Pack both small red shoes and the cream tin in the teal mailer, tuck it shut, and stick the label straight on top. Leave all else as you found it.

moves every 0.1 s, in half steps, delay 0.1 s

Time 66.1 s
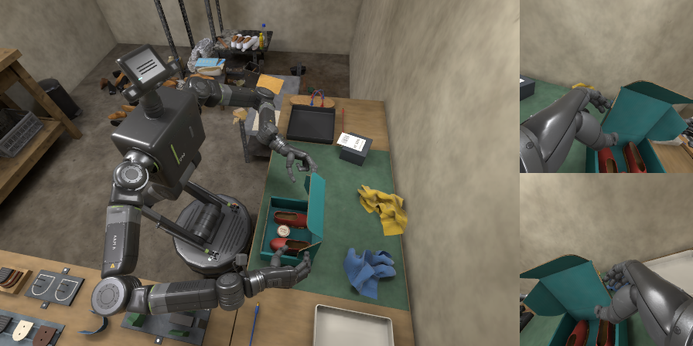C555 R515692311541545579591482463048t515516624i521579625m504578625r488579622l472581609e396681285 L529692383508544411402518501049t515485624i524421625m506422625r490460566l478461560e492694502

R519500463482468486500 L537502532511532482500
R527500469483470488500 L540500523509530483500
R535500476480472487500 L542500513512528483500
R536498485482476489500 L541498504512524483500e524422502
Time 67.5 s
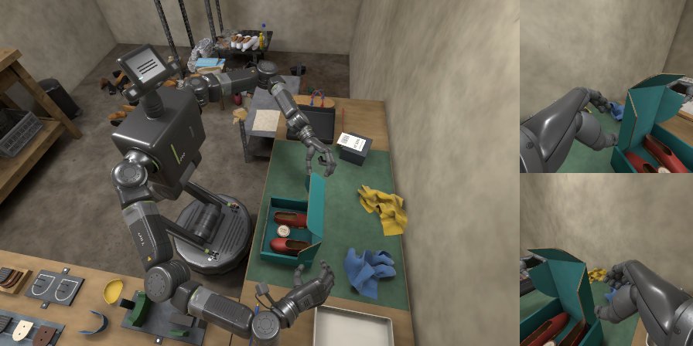C555 R527693302522558579593463501048t515516624i521578626m504578625r488579622l472581609e424684293 L543693387490558419414537536048t515485624i524422625m506422625r490460566l478461560e498669507

hold
R497498500
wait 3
L498500501
R497500502e502488503 Le498498497
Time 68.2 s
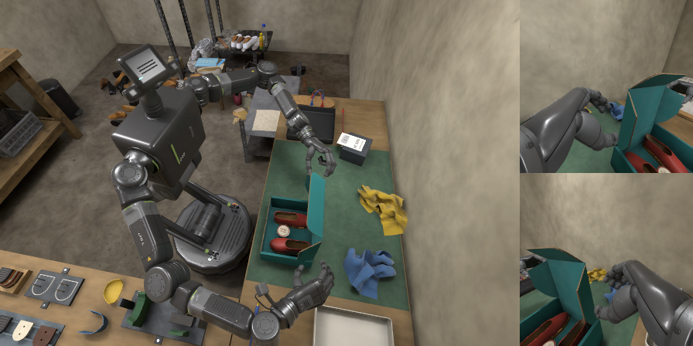C555 R527693302522558579593463501048t515516624i521578626m504578625r488579622l472581609e424684293 L543694387490558419414537536048t515485624i524422625m506422625r490460566l478461560e498669507

Re505480506 L498500501e496494495
Re507476512 Le494490495
Re509476516 Le492490493
Re509472516 Le492488493
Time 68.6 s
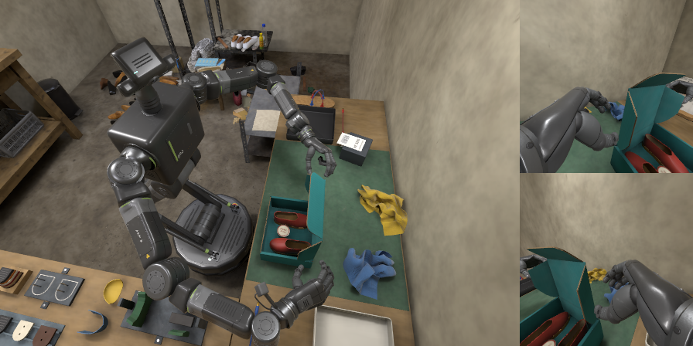C555 R526693302522557579593463501048t515516624i521578626m504578625r488579622l472581609e424679295 L543693387490557419414537536048t515485624i524422625m506422625r490460566l478461560e497667506

R500498503e511472514 L498500501e492488493
Re511476514 Le495490494
R498496501e508480511 L498496501e496492495
Re506486508 Le498494497
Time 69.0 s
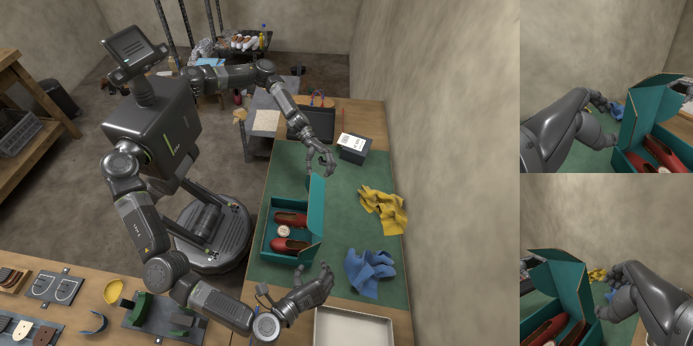C555 R527693302522557579593463501048t515516624i521578626m504578625r488579622l472581609e426674298 L543693387490557419414537537048t515485624i524422625m506422625r490460566l478461560e495665505

hold
hold
hold
hold
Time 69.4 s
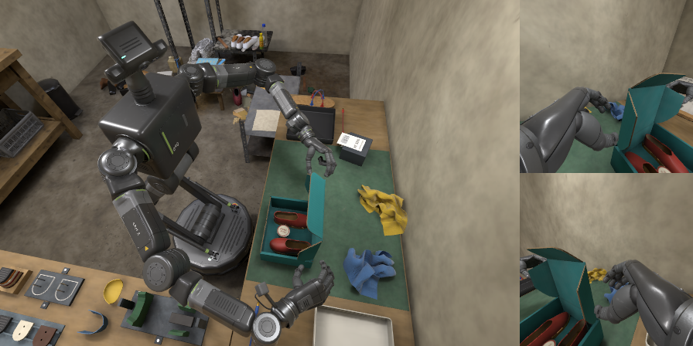C555 R527693302522558579593463501048t515516624i521578626m504578625r488579622l472581609e426673298 L543694387490557419414537536048t515485624i524422625m506422625r490460566l478461560e495665505

R508496504499498498500 L504496495
R516496511 L508498487500498500500
R515496526499498498500 L502498473500498497500
R508498537498500497500 L493500465499498496500
R504498548499500496500 L486498455499500496500
